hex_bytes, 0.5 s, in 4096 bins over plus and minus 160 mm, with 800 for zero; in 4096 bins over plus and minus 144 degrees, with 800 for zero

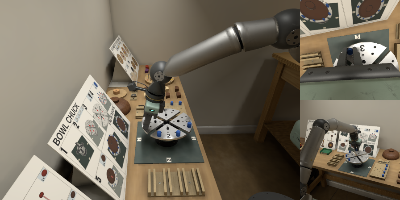R -26 448 589, -26 97 2, 6 0 100, 15. Base. Camera 556, -1 50 87, 100 2 0

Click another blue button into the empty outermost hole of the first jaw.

8067FF7EF800800800BF7800800800
